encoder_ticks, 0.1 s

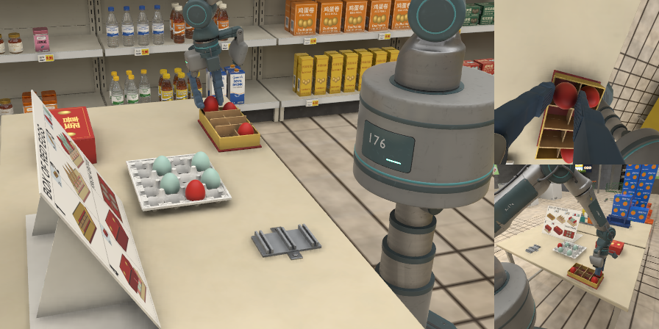R joints 57 48 98 -9 42 -118, 297 -467 67, -17 7 -98, -91 38 18, 38. Torso joints 256. Base. Camera 1330 829 673, -60 -67 -43, -76 65 2
2702,2596,3163,1948,2531,710,38,256,0,0,2048

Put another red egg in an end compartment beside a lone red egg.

2704,2608,3166,1949,2513,709,48,256,0,0,2048
